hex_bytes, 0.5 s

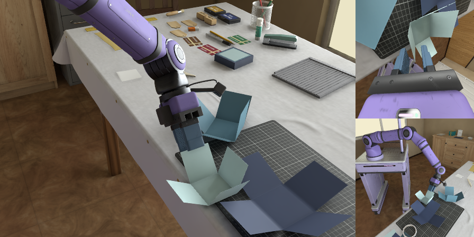R 28 500 642, 30 78 -55, 38 -62 -68, 30. Camera 1319, 0 56 83, 100 0 0

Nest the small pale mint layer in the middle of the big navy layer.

82E80F90C800800800AE1
